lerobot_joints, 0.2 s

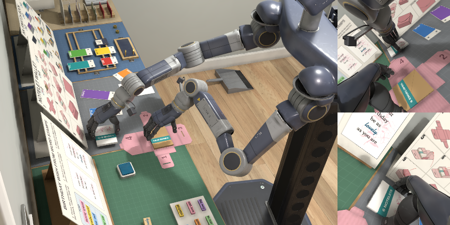R joints 9 66 -66 43 39 -54 30, 710 -78 824, 0 0 -100, 99 11 0, 74, tips 15 3 124, 21 92 126, 4 93 125, -12 90 122, -28 89 109. L joints 6 49 -67 91 11 -94 65, 502 -26 859, 0 0 -100, -100 -5 0, 92, tips 15 7 124, 21 -100 125, 4 -100 125, -13 -100 121, -28 -100 105. Torso joints 546. Base. Camera 744 1200 2055, -16 -73 -66, -98 17 5
{"right_j1.pos": 8.9, "right_j2.pos": 65.7, "right_j3.pos": -66.2, "right_j4.pos": 43.5, "right_j5.pos": 39.1, "right_j6.pos": -54.0, "right_j7.pos": 29.6, "right_grip.pos": 78, "right_thumb_x.pos": 15.4, "right_thumb_y.pos": 3.1, "right_thumb_z.pos": 124.4, "right_index_x.pos": 21.2, "right_index_y.pos": 92.1, "right_index_z.pos": 125.5, "right_middle_x.pos": 3.7, "right_middle_y.pos": 93.0, "right_middle_z.pos": 125.1, "right_ring_x.pos": -12.5, "right_ring_y.pos": 90.4, "right_ring_z.pos": 121.6, "right_little_x.pos": -28.0, "right_little_y.pos": 89.3, "right_little_z.pos": 109.2, "left_j1.pos": 5.9, "left_j2.pos": 48.6, "left_j3.pos": -66.8, "left_j4.pos": 91.1, "left_j5.pos": 11.2, "left_j6.pos": -94.1, "left_j7.pos": 65.2, "left_grip.pos": 96, "left_thumb_x.pos": 15.1, "left_thumb_y.pos": 6.9, "left_thumb_z.pos": 124.2, "left_index_x.pos": 21.2, "left_index_y.pos": -99.7, "left_index_z.pos": 125.5, "left_middle_x.pos": 3.9, "left_middle_y.pos": -100.2, "left_middle_z.pos": 125.2, "left_ring_x.pos": -12.8, "left_ring_y.pos": -100.4, "left_ring_z.pos": 121.5, "left_little_x.pos": -28.2, "left_little_y.pos": -100.0, "left_little_z.pos": 104.7, "t1.pos": 546.0, "forward.pos": 0.0, "left.pos": 0.0, "turn_left.pos": 0.0}

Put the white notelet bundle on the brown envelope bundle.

{"right_j1.pos": 12.4, "right_j2.pos": 66.0, "right_j3.pos": -66.2, "right_j4.pos": 52.7, "right_j5.pos": 37.7, "right_j6.pos": -60.4, "right_j7.pos": 32.5, "right_grip.pos": 62, "right_thumb_x.pos": 15.3, "right_thumb_y.pos": 10.5, "right_thumb_z.pos": 125.1, "right_index_x.pos": 21.0, "right_index_y.pos": 86.1, "right_index_z.pos": 126.0, "right_middle_x.pos": 3.6, "right_middle_y.pos": 92.4, "right_middle_z.pos": 125.2, "right_ring_x.pos": -12.4, "right_ring_y.pos": 89.8, "right_ring_z.pos": 121.6, "right_little_x.pos": -28.0, "right_little_y.pos": 89.5, "right_little_z.pos": 109.4, "left_j1.pos": 15.7, "left_j2.pos": 46.4, "left_j3.pos": -69.3, "left_j4.pos": 97.6, "left_j5.pos": 14.3, "left_j6.pos": -90.0, "left_j7.pos": 54.7, "left_grip.pos": 96, "left_thumb_x.pos": 15.2, "left_thumb_y.pos": 6.8, "left_thumb_z.pos": 124.2, "left_index_x.pos": 21.2, "left_index_y.pos": -99.8, "left_index_z.pos": 125.4, "left_middle_x.pos": 4.0, "left_middle_y.pos": -100.8, "left_middle_z.pos": 125.1, "left_ring_x.pos": -12.8, "left_ring_y.pos": -100.6, "left_ring_z.pos": 121.4, "left_little_x.pos": -27.8, "left_little_y.pos": -100.0, "left_little_z.pos": 104.9, "t1.pos": 545.9, "forward.pos": -0.1, "left.pos": 0.1, "turn_left.pos": 0.0}
